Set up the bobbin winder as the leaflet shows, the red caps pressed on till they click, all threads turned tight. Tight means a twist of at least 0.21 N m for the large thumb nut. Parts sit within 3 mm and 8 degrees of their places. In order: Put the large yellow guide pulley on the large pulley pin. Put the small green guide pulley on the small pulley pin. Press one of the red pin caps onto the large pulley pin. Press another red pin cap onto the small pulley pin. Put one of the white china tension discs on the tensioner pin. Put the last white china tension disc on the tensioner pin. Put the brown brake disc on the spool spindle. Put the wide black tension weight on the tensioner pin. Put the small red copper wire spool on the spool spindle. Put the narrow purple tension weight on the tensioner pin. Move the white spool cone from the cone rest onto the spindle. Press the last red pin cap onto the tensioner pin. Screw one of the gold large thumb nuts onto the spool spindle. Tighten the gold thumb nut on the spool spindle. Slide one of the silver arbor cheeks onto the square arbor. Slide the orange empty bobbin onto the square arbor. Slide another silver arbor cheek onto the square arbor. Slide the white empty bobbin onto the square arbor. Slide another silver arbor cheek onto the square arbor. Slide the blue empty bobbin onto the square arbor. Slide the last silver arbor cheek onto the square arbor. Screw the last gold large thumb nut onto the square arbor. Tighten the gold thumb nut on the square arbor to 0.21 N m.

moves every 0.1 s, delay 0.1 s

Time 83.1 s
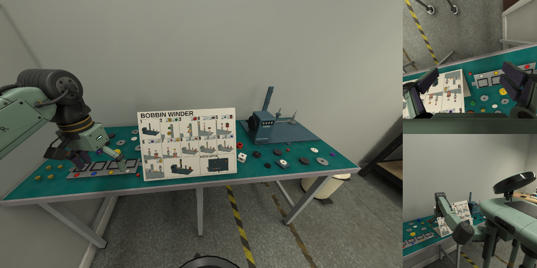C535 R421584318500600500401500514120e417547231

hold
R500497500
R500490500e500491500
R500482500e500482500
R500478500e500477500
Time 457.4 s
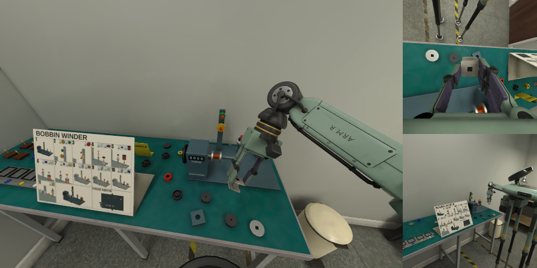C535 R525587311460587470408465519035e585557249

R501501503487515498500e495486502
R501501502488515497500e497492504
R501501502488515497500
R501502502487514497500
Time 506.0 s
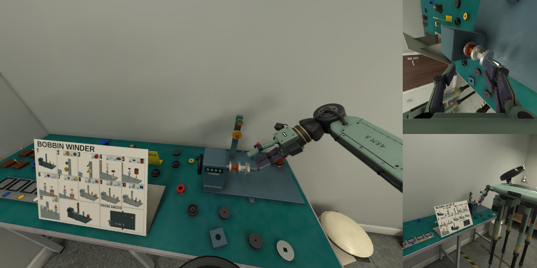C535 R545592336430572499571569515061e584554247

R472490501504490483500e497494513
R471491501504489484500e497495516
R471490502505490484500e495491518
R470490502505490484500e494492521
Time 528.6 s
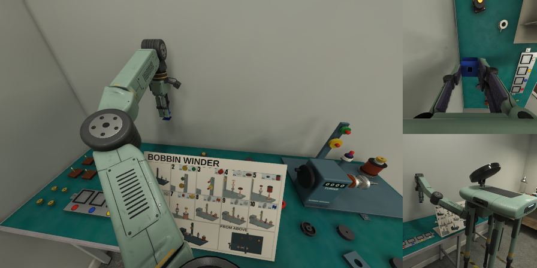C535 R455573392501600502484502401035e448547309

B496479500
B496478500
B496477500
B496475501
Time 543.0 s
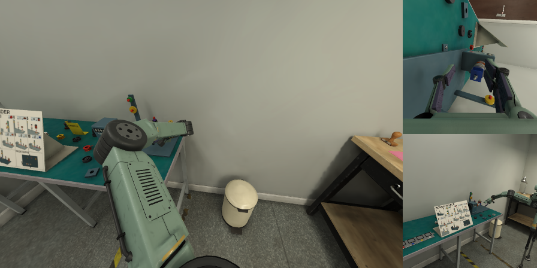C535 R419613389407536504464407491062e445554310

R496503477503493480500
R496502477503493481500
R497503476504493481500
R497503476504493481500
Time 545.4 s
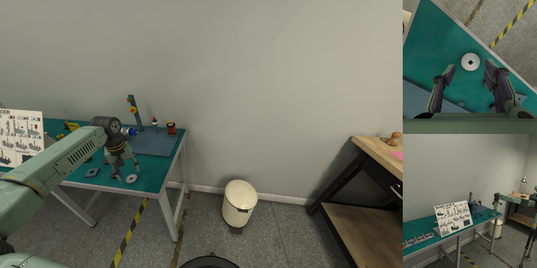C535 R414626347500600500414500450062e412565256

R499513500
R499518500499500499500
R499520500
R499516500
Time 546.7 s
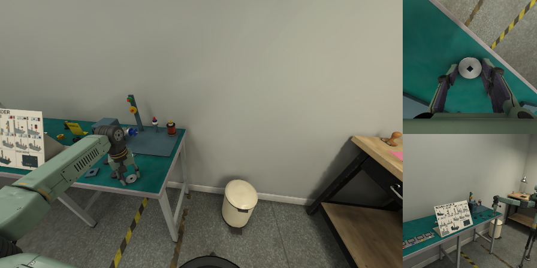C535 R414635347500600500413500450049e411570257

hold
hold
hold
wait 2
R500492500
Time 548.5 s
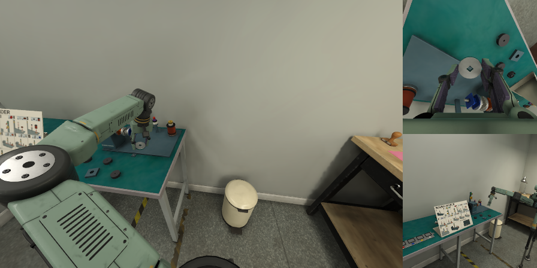C535 R422608381464593506419472448048e427553289

R505496520502499507500
R502498510
hold
hold
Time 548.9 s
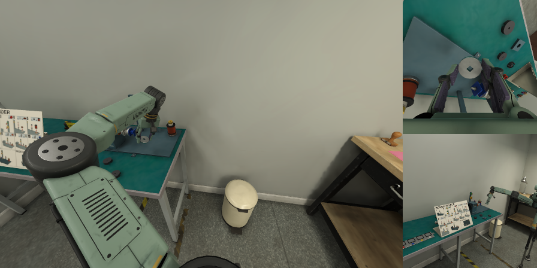C535 R423607387458591507422468446048e431552294

hold
hold
R499503501500500502500
R496507502501498506500
R492513504503496512500e502506506
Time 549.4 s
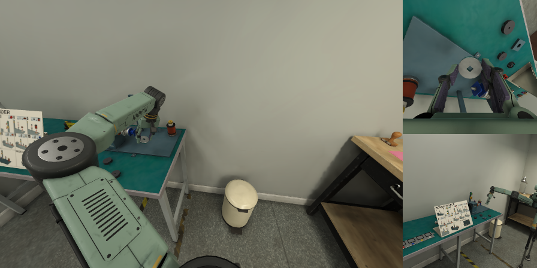C535 R423608387457590507422467446048e431552294

R489517506504494519500e504511511
R487518508504493526500e511511519
R489513511504493532500e520511529
R493507515504494537500e528514536
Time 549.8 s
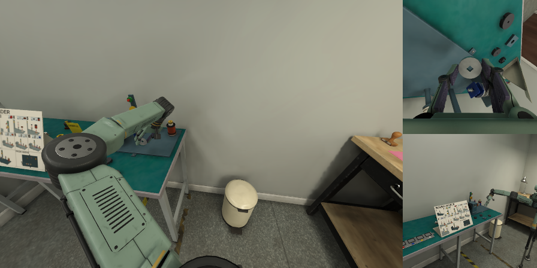C535 R419614389436577507436453439048e433556299

R500499518504496539500e534517539
R507492521504499538500e537519538
R515488521503502534500e535518531
R520485521503505529500e531514525
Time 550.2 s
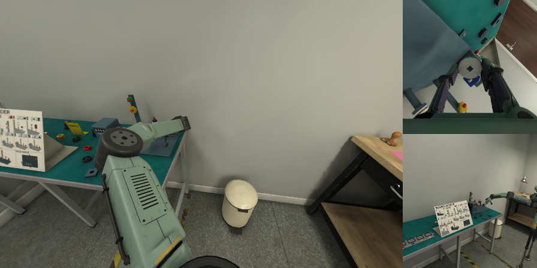C535 R419614397404529506475430433048e450564316

R521487518503507523500
R516490513502506515500
R508496506
R503498502
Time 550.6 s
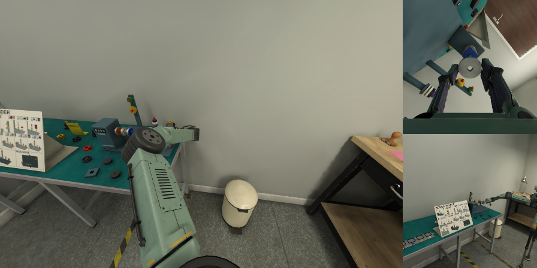C535 R426609404401500514490428431048e457567321

hold
hold
R492503498
R483505496
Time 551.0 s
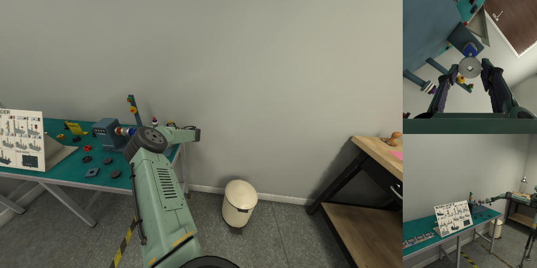C535 R426609404401500514490428432048e457567321

R476506496
R476505498
R480503499
R485501500
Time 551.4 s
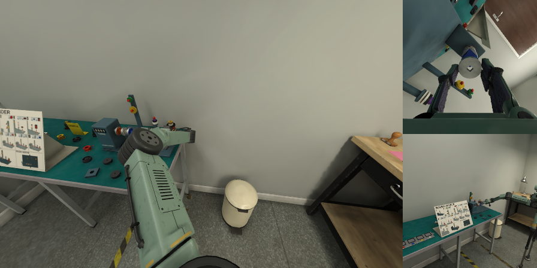C535 R417612403401500514490428432048e453567319

R490500502
R492500502
R492500501
R492500501
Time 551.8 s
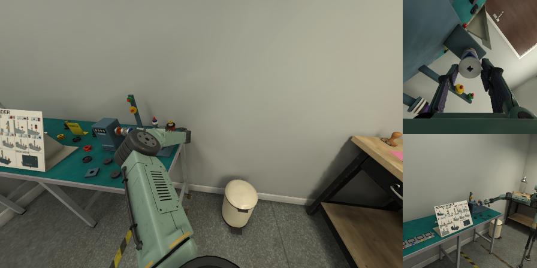C535 R413612403401500514490428432048e452567319

R492499501
R492500501
R492500501
R493500501
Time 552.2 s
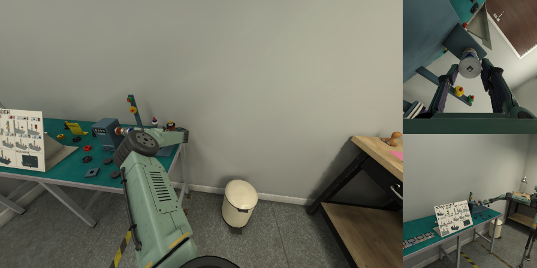C535 R410612403401500514490428432048e451568318

R496500500
hold
hold
R499500500500500500513
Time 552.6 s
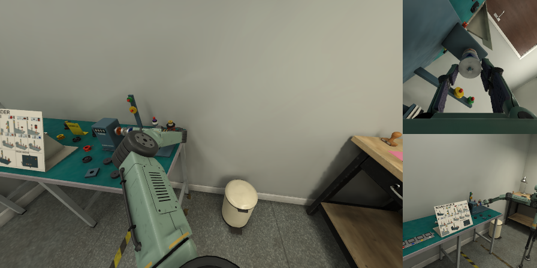C535 R408612404401500514490428432048e451568318

hold
hold
hold
hold
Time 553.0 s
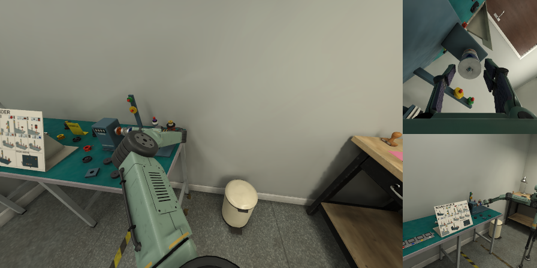C535 R408612404401500514490428432061e451568318

hold
R505500499
R513500498
R521496495502499499481e502498501
R527491489504497497500
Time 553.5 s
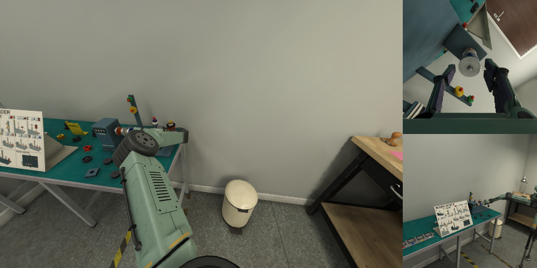C535 R413611403401501514490428431060e451567318

R520482483507495495500
R505473479511493493500
R491468476513491491500
R485466475514491490500
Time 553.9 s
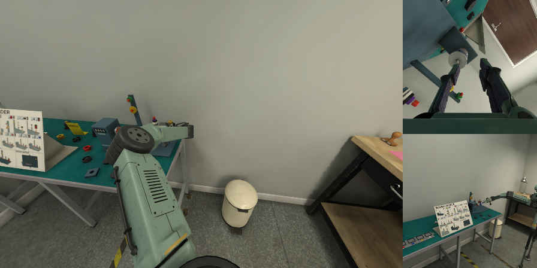C535 R416601394401509506490440421042e448559314

R485469477514491490500
R485473479514491490500
R484477481513491490500
R483480482513491490500e486491482
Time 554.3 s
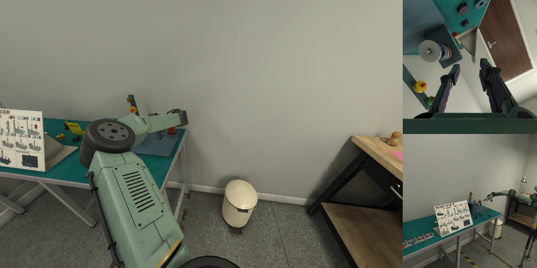C535 R410590386403523497493457410042e442551305

R483483483514491490500e486494483
R483486484514491490500e486497484
R483489486513491491500e489497486
R482491487513491491500e489498487
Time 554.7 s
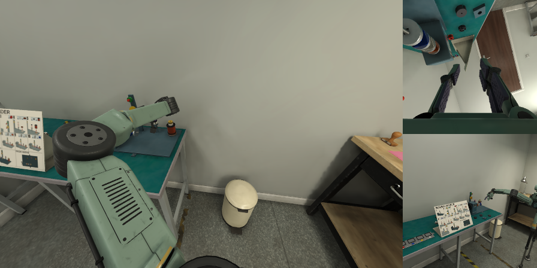C535 R403584379408538491500477403042e436549298

R483493489513491491500
R483495490513492491500
R487497492510494492500
R490498495507495495500
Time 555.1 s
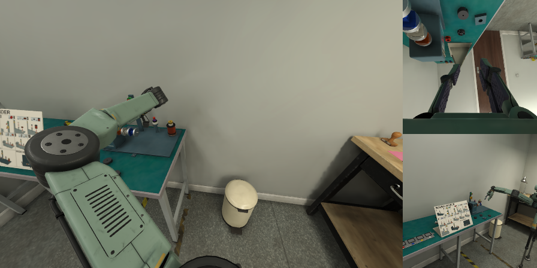C535 R397582375414550489508492401042e433549294

R495499497504497497500
hold
hold
hold
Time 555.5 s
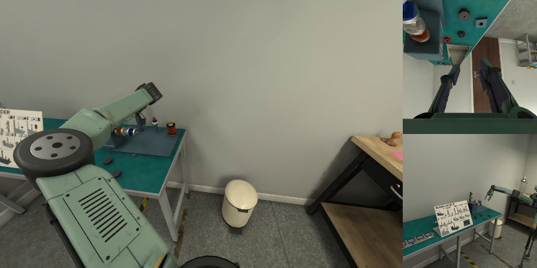C535 R395581374417554488512497401042e431549292

hold
B502502500
B504507500
B508513500
B511518500
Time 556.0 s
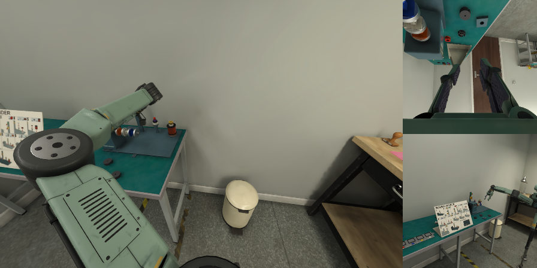C535 R395581374417554488512497401042e431549292

B514523500
B517528500
B520532500
B522535500
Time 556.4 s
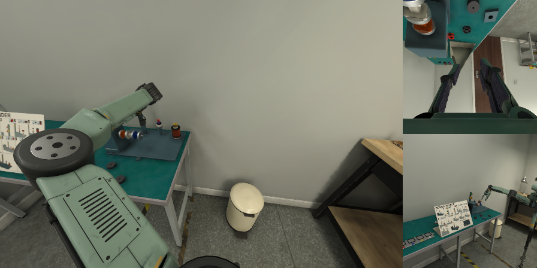C535 R395581374417554488512497401042e433549291

B523538500
B525541500
B526543500
B527544500
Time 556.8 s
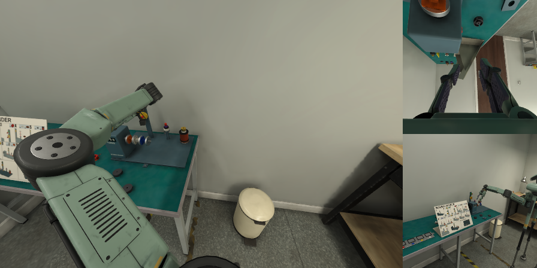C535 R395582374417554488512496401042e432549292

B528545500
B528545500
B528545500
B527544500
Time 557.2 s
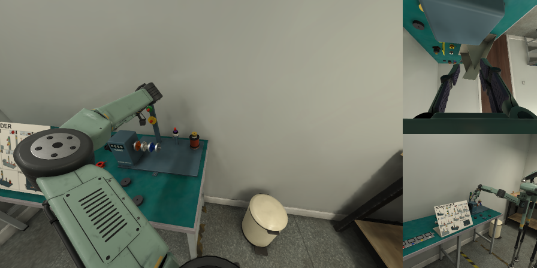C535 R395581374417554488512496401042e434549290

B526542500
B524539500
B522536500
B520532500
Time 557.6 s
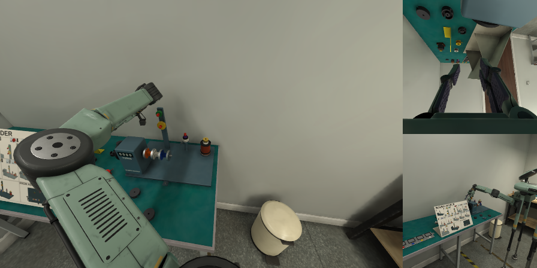C535 R395582374417554488512496401042e433549291

B517528500
B515524500
B511518500
B509514500
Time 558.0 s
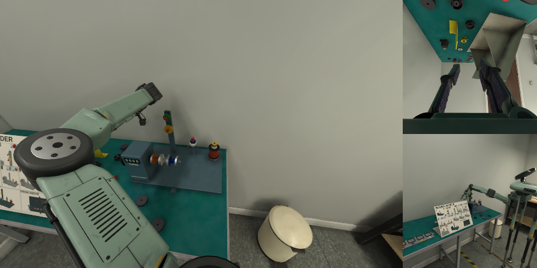C535 R395581374417554488512496401042e432549292

B505508500
hold
hold
hold
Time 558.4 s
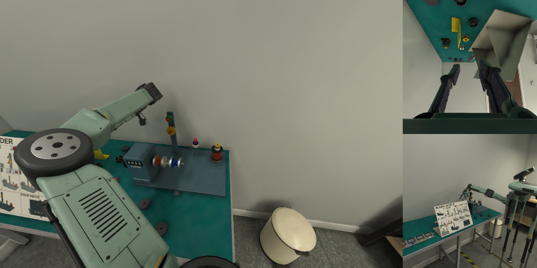C535 R395581374417554488512496401042e431549292

hold
hold
hold
hold
R500501501501498498500
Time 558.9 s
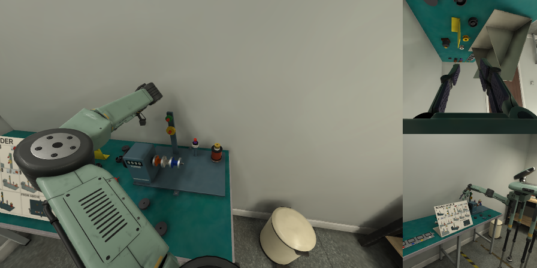C535 R395581374417554488512496401042e431549292

R500503503503496495500
R500504505506493492500
R500505506508491490500
R500506508509490488500
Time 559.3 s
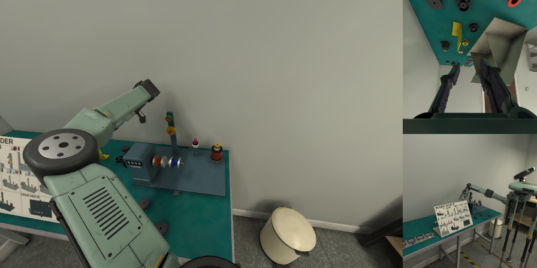C535 R395583376424563485521502402042e433551295

R500507508509489488500
R501509508509489487500
R502510507510489487500
R503513506510489487500
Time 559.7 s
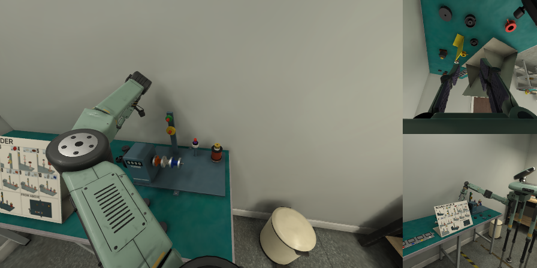C535 R396586379440578484537509408042e435555300

R504515506509489487500
R505518506508489487500
R505520505508489487500
R506522504508489487500
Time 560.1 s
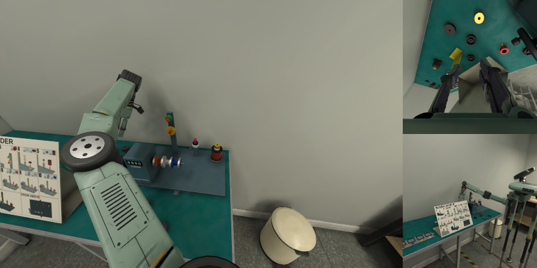C535 R397593381458590485554511416042e436559303

R507524503508489486500
R509527503508490486500
R509530503508489486500
R510531503508489486500
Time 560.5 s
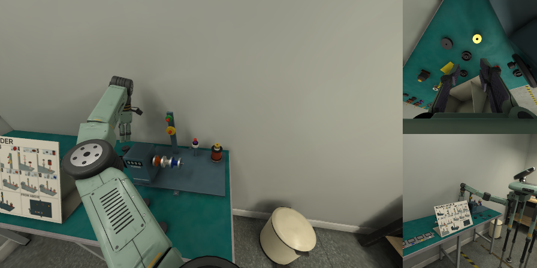C535 R401604383479597491568508427042e433566302

R510532503507489486500
R508535502506490487500
R507539502506492489500
R505534501504495493500
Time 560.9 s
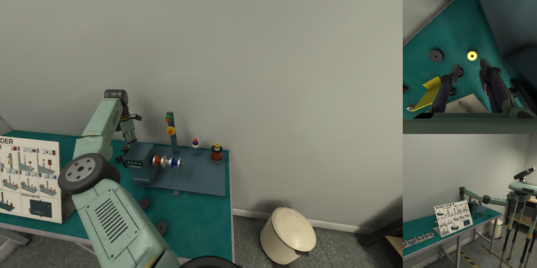C535 R405619384498600499579501438042e428576299

R502523500
R501511500
hold
R500500500
